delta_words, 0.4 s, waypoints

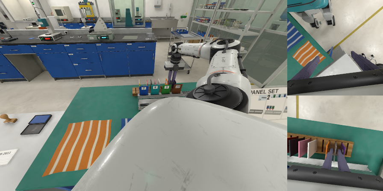R 214 456 665, 1 100 1, 100 -1 7, 18. L -377 212 -79, 0 100 0, -47 0 -88, 128. Base. Head -62 42. Camera 549, 0 67 74, 100 0 0

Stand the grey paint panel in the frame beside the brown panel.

R up 6 tipaway 0 close 18 L right 0 B500500500 E500500
